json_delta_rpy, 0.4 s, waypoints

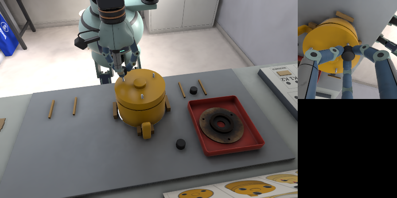R 441 36 170, 1 0 -100, -99 14 -1, 20, tips 0 -16 146, 16 10 146, -16 9 146. Base. Camera 881 52 518, -66 9 -74, 16 99 -2

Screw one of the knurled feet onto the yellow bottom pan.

{"arm": {"position": {"x": 0.1, "y": 0.2, "z": -6.7}, "grip": 0.03, "thumb": {"thumb_x": 0.0, "thumb_y": 7.2, "thumb_z": -3.0}, "index": {"index_x": -11.6, "index_y": -6.5, "index_z": -5.8}, "middle": {"middle_x": 8.7, "middle_y": -3.5, "middle_z": -4.0}}, "base": {"forward": -0.1, "left": 0.1, "turn_left": 0.0}}
